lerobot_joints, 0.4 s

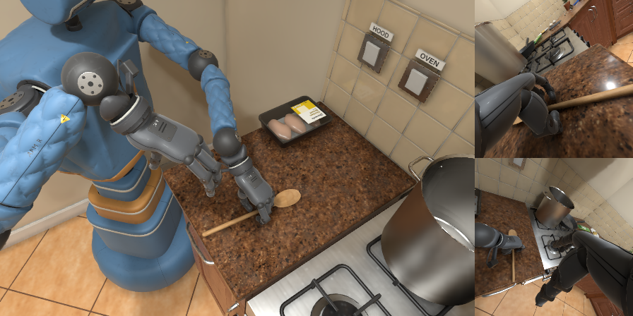R joints 113 67 -66 112 85 -99 44, 467 -339 311, 0 0 -100, 100 0 0, 96, tips 17 -13 122, 29 106 123, 6 107 125, -18 107 121. L joints 83 -17 -89 50 47 -51 51, 591 -224 1, 9 -11 -99, -86 49 -13, 12, tips 17 -26 107, 26 -66 109, 6 -44 75, -13 -40 67. Torso joints 345. Camera 641 -666 774, -14 62 -77, 97 23 0
{"right_j1.pos": 113.2, "right_j2.pos": 66.7, "right_j3.pos": -65.5, "right_j4.pos": 112.3, "right_j5.pos": 85.3, "right_j6.pos": -98.8, "right_j7.pos": 43.6, "right_grip.pos": 100, "right_thumb_x.pos": 16.8, "right_thumb_y.pos": -12.7, "right_thumb_z.pos": 121.9, "right_index_x.pos": 29.1, "right_index_y.pos": 106.0, "right_index_z.pos": 123.5, "right_middle_x.pos": 5.6, "right_middle_y.pos": 107.0, "right_middle_z.pos": 124.6, "right_ring_x.pos": -18.0, "right_ring_y.pos": 106.8, "right_ring_z.pos": 121.1, "left_j1.pos": 82.8, "left_j2.pos": -17.2, "left_j3.pos": -88.9, "left_j4.pos": 49.8, "left_j5.pos": 46.6, "left_j6.pos": -50.8, "left_j7.pos": 50.6, "left_grip.pos": 13, "left_thumb_x.pos": 17.4, "left_thumb_y.pos": -26.4, "left_thumb_z.pos": 107.0, "left_index_x.pos": 25.7, "left_index_y.pos": -66.4, "left_index_z.pos": 109.1, "left_middle_x.pos": 5.6, "left_middle_y.pos": -44.0, "left_middle_z.pos": 74.9, "left_ring_x.pos": -13.1, "left_ring_y.pos": -40.3, "left_ring_z.pos": 66.7, "t1.pos": 345.2}

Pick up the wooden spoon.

{"right_j1.pos": 113.2, "right_j2.pos": 66.7, "right_j3.pos": -65.5, "right_j4.pos": 112.3, "right_j5.pos": 85.3, "right_j6.pos": -98.8, "right_j7.pos": 43.6, "right_grip.pos": 100, "right_thumb_x.pos": 16.8, "right_thumb_y.pos": -12.7, "right_thumb_z.pos": 121.9, "right_index_x.pos": 29.1, "right_index_y.pos": 105.9, "right_index_z.pos": 123.5, "right_middle_x.pos": 5.6, "right_middle_y.pos": 107.0, "right_middle_z.pos": 124.6, "right_ring_x.pos": -18.0, "right_ring_y.pos": 106.8, "right_ring_z.pos": 121.1, "left_j1.pos": 82.9, "left_j2.pos": -17.0, "left_j3.pos": -88.8, "left_j4.pos": 50.3, "left_j5.pos": 46.5, "left_j6.pos": -51.2, "left_j7.pos": 50.8, "left_grip.pos": 14, "left_thumb_x.pos": 17.4, "left_thumb_y.pos": -25.8, "left_thumb_z.pos": 107.9, "left_index_x.pos": 25.7, "left_index_y.pos": -67.2, "left_index_z.pos": 109.1, "left_middle_x.pos": 5.6, "left_middle_y.pos": -43.9, "left_middle_z.pos": 74.2, "left_ring_x.pos": -13.1, "left_ring_y.pos": -40.4, "left_ring_z.pos": 67.4, "t1.pos": 345.0}
